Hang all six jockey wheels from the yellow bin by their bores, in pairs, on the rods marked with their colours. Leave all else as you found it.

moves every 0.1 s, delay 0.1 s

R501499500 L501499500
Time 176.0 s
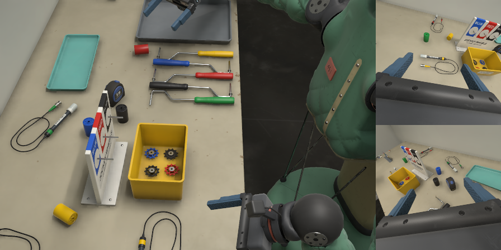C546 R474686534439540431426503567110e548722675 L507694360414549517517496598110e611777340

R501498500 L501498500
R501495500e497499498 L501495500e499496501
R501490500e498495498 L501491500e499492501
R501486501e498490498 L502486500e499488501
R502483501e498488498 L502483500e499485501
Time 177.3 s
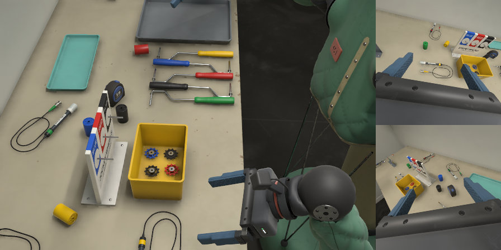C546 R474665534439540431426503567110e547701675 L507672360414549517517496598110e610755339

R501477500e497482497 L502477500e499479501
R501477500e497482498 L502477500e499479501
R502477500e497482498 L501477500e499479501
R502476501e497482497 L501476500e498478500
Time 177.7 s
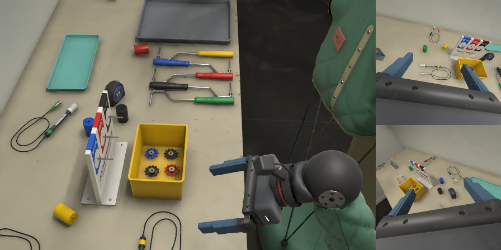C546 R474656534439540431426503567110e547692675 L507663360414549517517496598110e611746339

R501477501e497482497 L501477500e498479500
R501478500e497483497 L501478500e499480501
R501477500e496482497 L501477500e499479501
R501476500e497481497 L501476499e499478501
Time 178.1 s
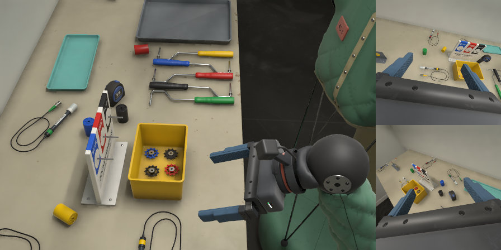C546 R474647534439540431426503567110e547683675 L507655360414549517517496598110e610737339

R501477500e498481498 L502477500e500479501
R502478500e497482497 L502478500e499479501
R502477500e497481497 L501477500e499478501
R501477500e497481497 L501477500e499478501
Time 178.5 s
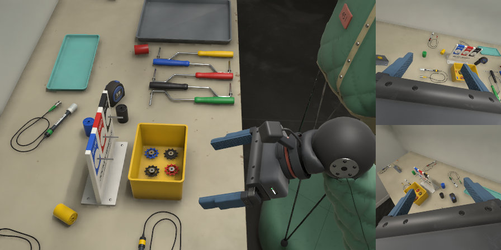C546 R474638534439540431426503567110e547674675 L507645360414549517517496598110e611728339

R501476500e497480497 L501476500e499477501
R501474501e496480497 L502474500e498476500
R502474501e496480497 L501474500e498476500
R502476500e496481497 L501476500e498478500
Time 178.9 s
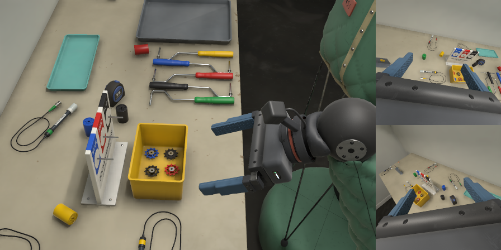C546 R474628534439540431426503567110e547664675 L507635360414549517517496598110e611718339

R502477500e496482497 L501477500e498479501
R501477500e496483497 L502477500e498479501
R501476500e496482497 L502476500e499478501
R501476500e496481497 L502476500e499478501
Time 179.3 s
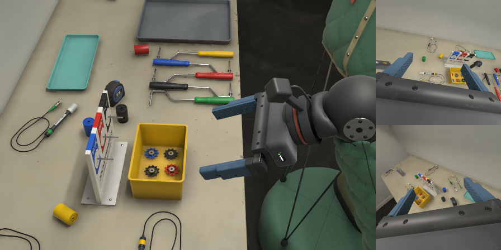C546 R474619534439540431426503567110e547655675 L507626360414549517517496598110e611709339

R502475501e496481497 L501476500e499477500
R502476501e496482497 L501476500e498478500
R501478500e496483497 L501478500e499479501
R501481500e498482498 L502480500e500481503
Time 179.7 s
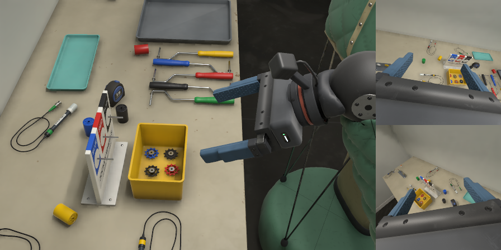C546 R474609534439540431426503567110e547646675 L507617360414549517517496598110e611700339

R501484500e500483499 L502484500e502484504
R502488501e499489498 L502488500e500489503
R502492500e497497497 L501492500e498494502
R501495500 Le497497500
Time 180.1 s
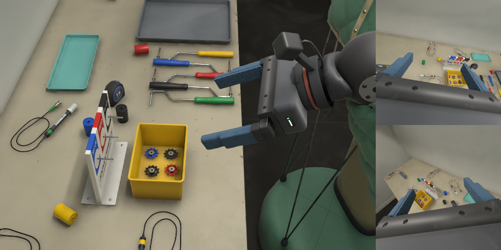C546 R474604534439540431426503567110e548639676 L507612360414549517517496598110e612695340

hold
hold
hold
hold
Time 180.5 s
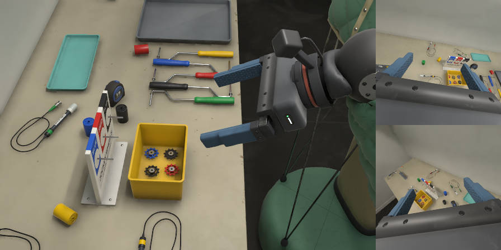C546 R474604534439540431426503567110e548639676 L507611360414549517517496598110e612695340

hold
L501499501
L498500504498502500500
L494502509497504499500
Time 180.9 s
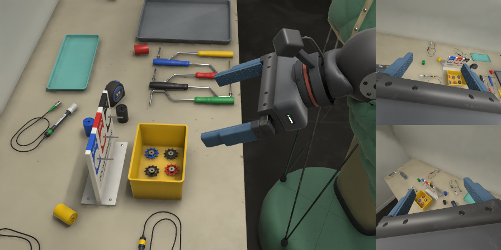C546 R474603534439540431426503567110e548639676 L507611360414549517517496598110e611695340

L490503513495506499500e489497501
L486505517493508499500e485497502
L483507522492511499500e483495502
L481508526490513498500e482493500
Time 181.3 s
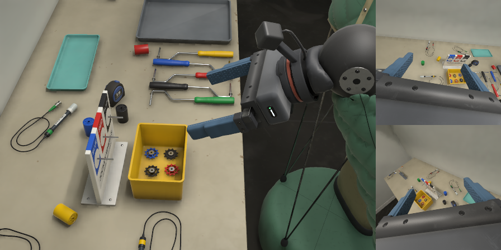C546 R474604534439540431426503567110e548639676 L501614366417552521527504596110e607693340

L479510530489515498500e479492500
L478512534487516498500e478491501
L476515538486518498500e476490501
L476516541485520498500e474488501
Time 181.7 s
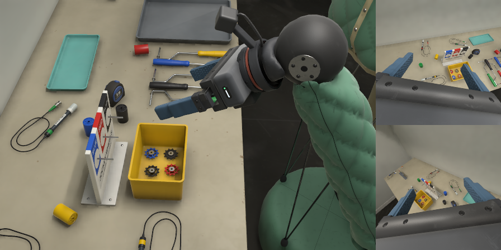C546 R474603534439540432426503567110e548639676 L492619379425559529547518586110e599689340

L476519544484521498500e473488502
L477521546484523499500e472486503
L479523547483524499500e472485502
L481527547482525498500e472484502
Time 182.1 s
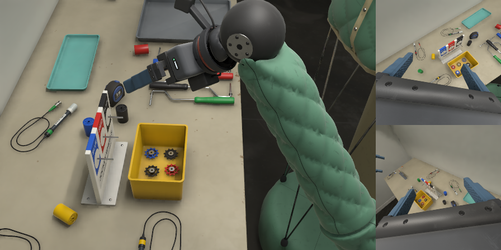C546 R474604534439540431426503567110e548639676 L481628397437569536571534562110e588683340

L483528546482526498500e471482503
L486530545483527498500e473481503
L489533542483527498500e474481502
L491535539482527498500e474479502
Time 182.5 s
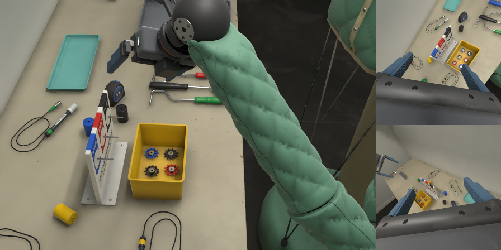C546 R474604534439540431426503567110e548639676 L474640416453580537588542522110e578675340

L493537536482527498500e474479503
L496537532484527498500e476478503
L498538527485527497500e478479503
L500537521485525496500e479479503
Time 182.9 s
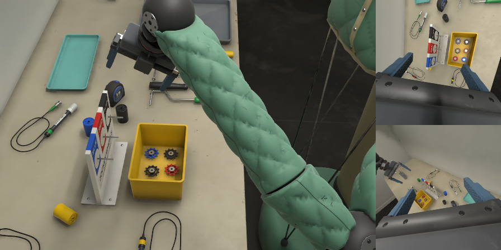C546 R474604534439540431426503567110e548639676 L470656431469590531589539477110e569666340

L502536517486524496500e480479504
L503534511487522496500e482480503
L504533507488521496500e484481503
L505531503489520496500e485481503
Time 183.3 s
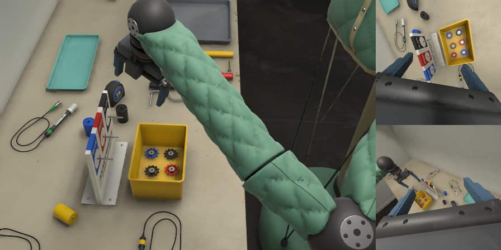C546 R474604534439540431426503567110e548639676 L470672437483597520577525441110e562657340

L505528501490518495500e486482503
L505526498491516495500e486483504
L505523497492514496500e489486503
L505519495493512497500e491489503
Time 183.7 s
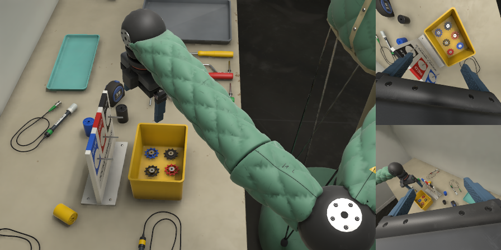C546 R474604534439540431426503567110e548639676 L472684438494599508561510421110e558649340

L504515494495509497500e492491503
L504512495496508497500e492493504
L503508496497506498500e493495504
L503505497498504498500e494497504
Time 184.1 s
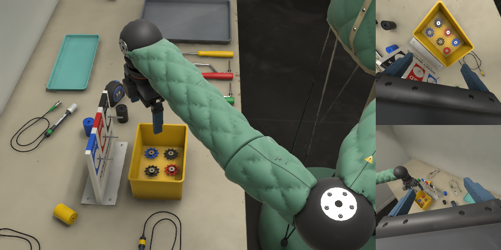C546 R474603534439540431426503567110e548639676 L473691436499600501549501413110e556646340

L502502498
hold
hold
hold
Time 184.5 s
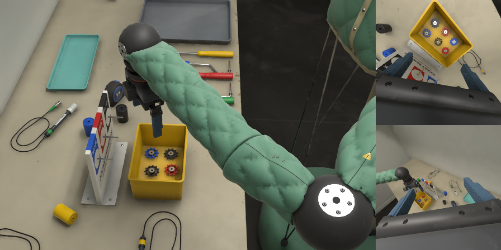C546 R474603534439540431426503567110e548639676 L473692436500600500548500412110e556645340

hold
L501498499
L502497499
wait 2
L502498499
hold
L502500499500500500488
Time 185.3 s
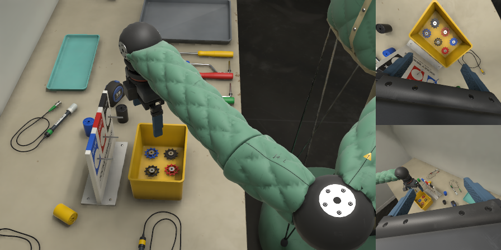C546 R474603534439540431426503567110e548639676 L474692436500600500548500412110e556645340

L501509499
L501519499499500501468
L501530499
L501538500500500501480
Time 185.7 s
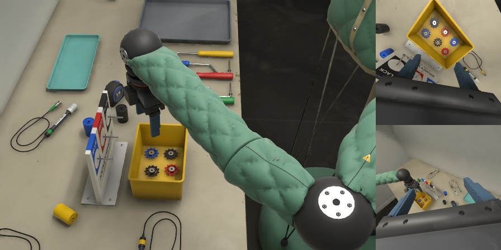C546 R474603534439540431426503567110e548639676 L473699436500600499548500412076e557648341

L501540500
L501537500500500500490
L501529499
L501521499
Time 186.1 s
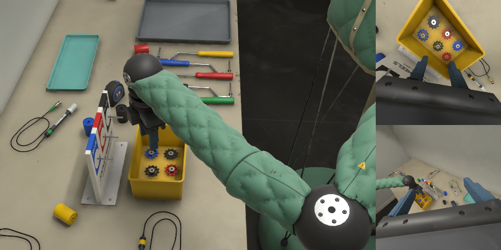C546 R474603534439540431426503567110e548639676 L473714436500600499548500412047e558655342

L502511499
L501503500
L501499500
hold
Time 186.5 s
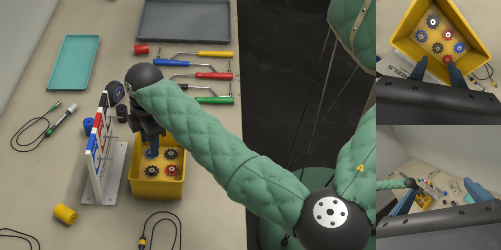C546 R474603534439540431426503567110e548639676 L473718436500600499548500412047e559656343

L501500499
L501512500
L501526500
L501540500
L501545499
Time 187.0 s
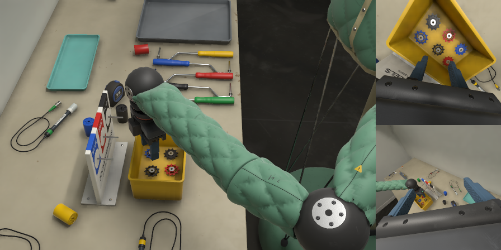C546 R474603534439540431426503567110e548639676 L473725436500600499548500412047e559660344

L501539499
L501528499
L501517499
L502512499
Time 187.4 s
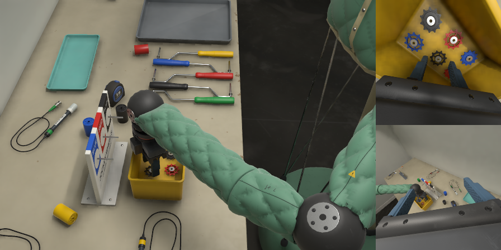C546 R474604534439540431426503567110e548639676 L473740436500600499548499412047e560665346

L501506499
hold
hold
L501498500500500500460
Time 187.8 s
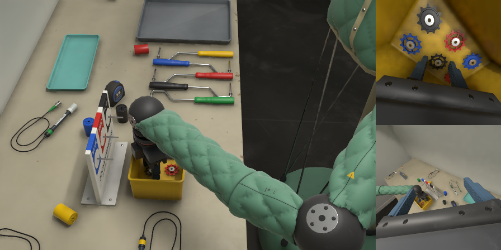C546 R474604534439540431426503567110e548639676 L473743436500600499548500412047e560666347

L501498500500500500460
L501499500500500500460
L501499499500500501460
L501498499500500501490
L502492499500500500490
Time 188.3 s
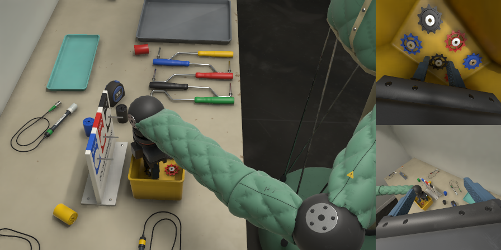C546 R474603534439540431426503567110e548639676 L473743436499600499548500412040e560666346

L501485500500500500490
L501474500
L502465500
L501458499
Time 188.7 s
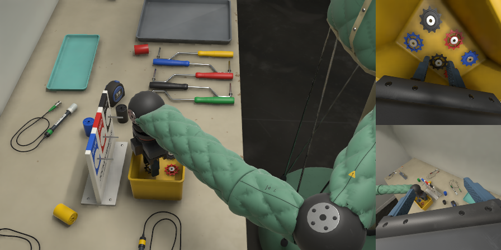C546 R474604534439540431426503567110e548639676 L473736436499600499548500412040e560662345

L501454499
L501461499
L501469500
L501484499
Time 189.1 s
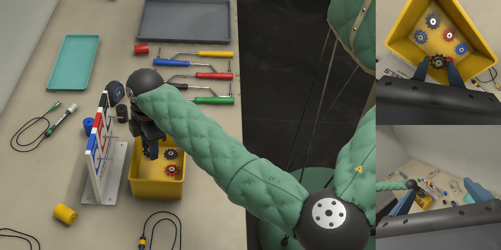C546 R474603534439540431426503567110e548639676 L473719436499600499548500412040e559656343

L501492499
hold
hold
L502496502507503503500
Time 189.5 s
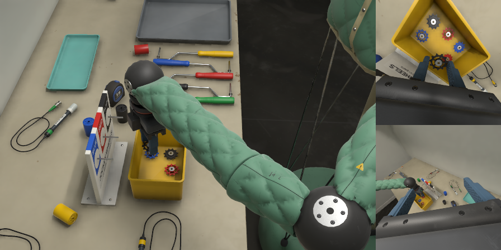C546 R474604534439540431426503567110e548639676 L473717436499600499548500412040e558655342

L503493505514505505500
L504491504518506507500
L504491505518506507500
L505491506518504504500
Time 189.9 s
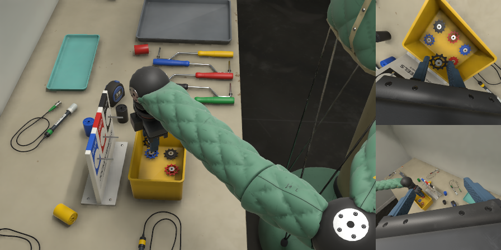C546 R474603534439540431426503567110e548639676 L474714438492597521540523411040e568657336

L505490507518502501500
L504489506519500499500
L504490507519499498500
L504491507520498497500
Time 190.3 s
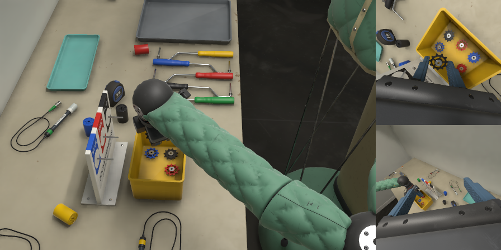C546 R474604534439540431426503567110e548639676 L476710441492589546539545420040e576661333

L504491507519497496500
L503491507519495494500
L502490507518494493500
L502492507517494493500
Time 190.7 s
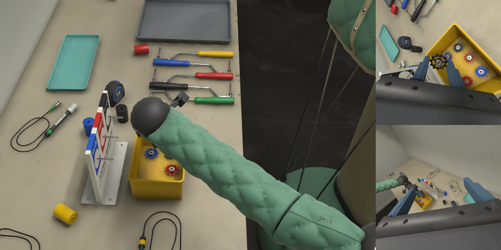C546 R474603534439540431426503567110e548639676 L476706444495574567548561437040e582667333

L502492507517493493500
L502492507516493492500
L501492506516492491500
L500493506515491491500
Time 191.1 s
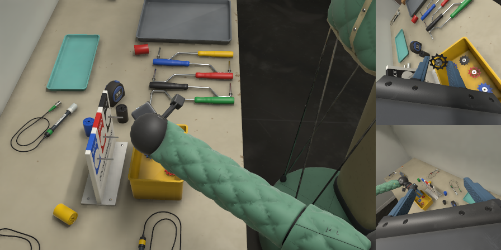C546 R474603534439540431426503567110e548639676 L476704447494557582561567457040e586673334

L500494506514490491500
L500493506514490491500
L499494506514490491500
L499494505514490491500
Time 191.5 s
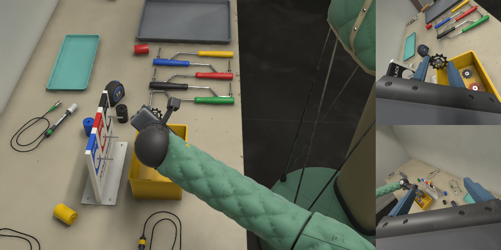C546 R474603534439540431426503567110e548639676 L476702450489541590574564480040e591679335

L498494505514489491500
L498495504513488491500
L498496504512488490500
L497496504512487490500
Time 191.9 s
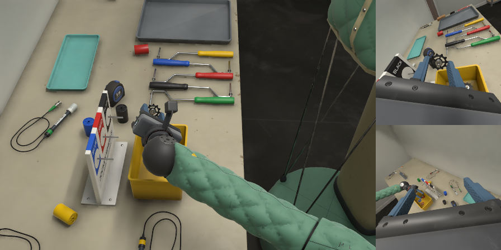C546 R474603534439540431426503567110e548639676 L474700452478526594583555504040e596684337

L497497504512487491500
L496497503512487491500
L496497503511487491500
L496498503511485491500
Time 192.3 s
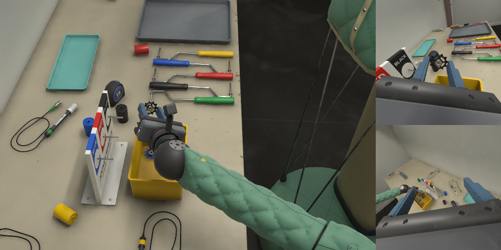C546 R474603534439540431426503567110e548639676 L472699454464515592587541528040e601689339

L496498502509485492500e507505501
L496500501509484492500e505502500
L496499502509484493500
L495500501509484493500
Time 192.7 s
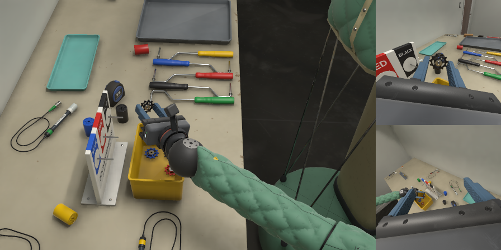C546 R474603534439540431426503567110e548639676 L470699455445508583582525552040e605690338

L495501501508485493500
L494501501508483493500
L495502501507482494500
L495502499506482496500
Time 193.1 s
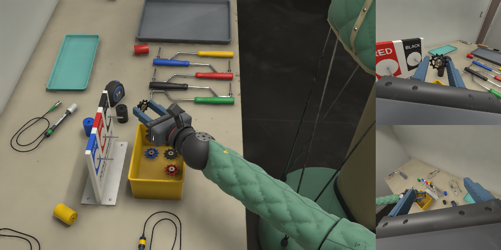C546 R474603534439540431426503567110e548639676 L467700456428505569569511571040e601683334

L495503498505482496500
L495506498505482496500e481494504
L494507498505481496500
L495507498504481498500
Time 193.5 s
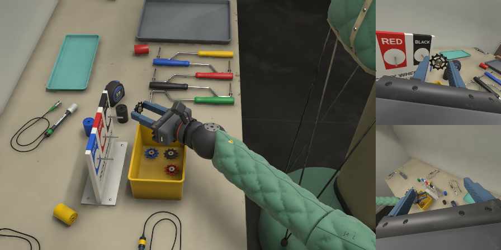C546 R474604534439540431426503567110e548639676 L464703455413505549549502587040e594679334

L496505498502481500500
L496506496501481502500
L496506497501480503500
L496506496501480503500
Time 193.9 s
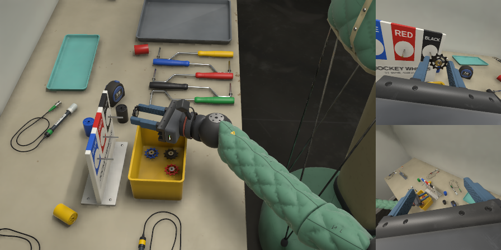C546 R474603534439540431426503567110e548639676 L462706454403503524524500597040e592688341

L496506496500481503500
L494503497500487503500
L493501499500493502500
L495499499500497501500
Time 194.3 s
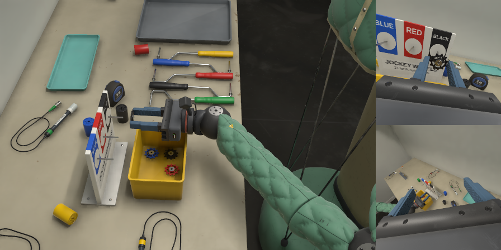C546 R474604534439540431426503567110e547639675 L460708453400500505505501600040e590696349

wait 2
L501498499
hold
L499499499
L497499500
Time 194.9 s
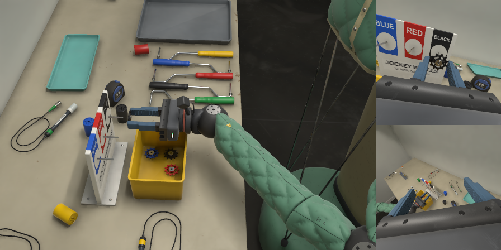C546 R474603534439540431426503567110e547639675 L459708453400500504504501600040e589696350

L496498500500500499500
L496498500
hold
hold
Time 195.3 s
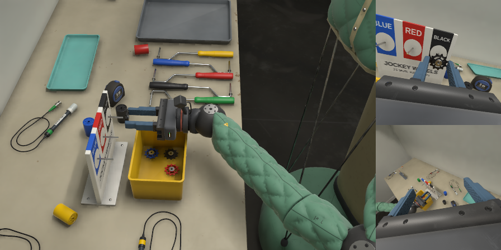C546 R474604534439540431426503567110e547639675 L457708453400501504504501600040e588696351

hold
L499499499
L495499499
L493499499
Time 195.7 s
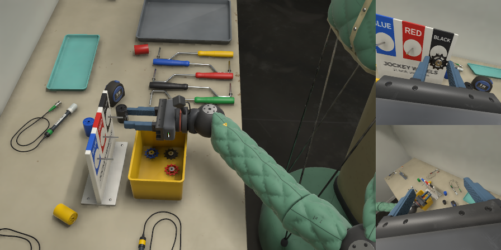C546 R474603534439540431426503567110e547639675 L456708453400501504504501600040e587696351

L492499500
L489498500
L486498500
L483498500e485498508
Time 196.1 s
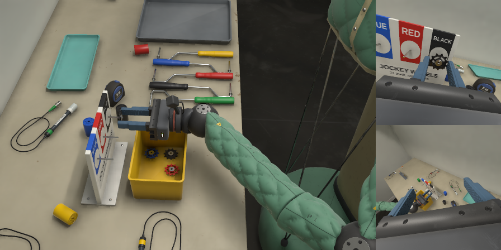C546 R474604534439540431426503567110e547639675 L451708453400501504504501600040e584696353

L485499500e486497507
L491498500
hold
hold
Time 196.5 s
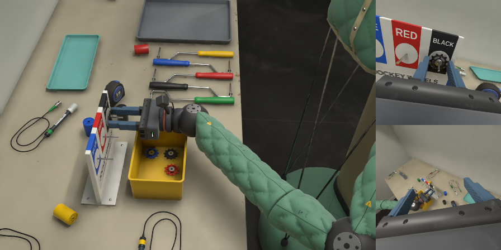C546 R474604534439540431426503567110e548639675 L446708453400501504504501600040e581695354

hold
L501498499500500501510
L501499499500500501509
hold
L501499500
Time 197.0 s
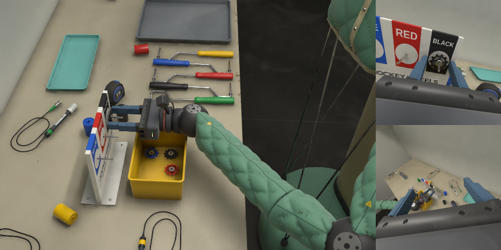C546 R474603534439540431426503567110e548639676 L446708453400500504504501600049e581696354

L504498500
L510498499
L519499498
L526499498
